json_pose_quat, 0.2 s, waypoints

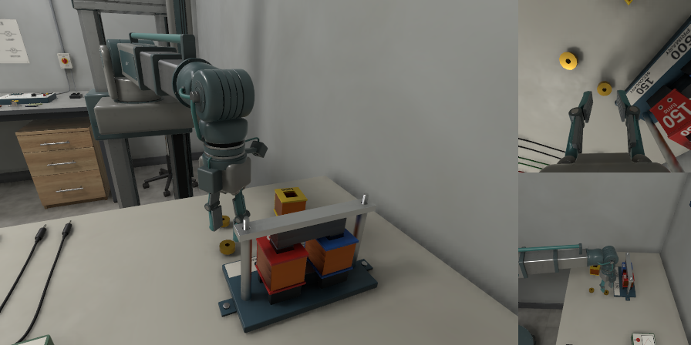R 707 133 56, 0 0 -100, 81 59 0, 41. Camera 1096 37 349, -84 33 -42, 36 93 2
{"arm": {"position": [0.707, 0.133, 0.056], "rotation": [0.000, -0.454, -0.891, 0.000], "gripper": 0.041}}

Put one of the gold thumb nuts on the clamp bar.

{"arm": {"position": [0.708, 0.132, 0.037]}}
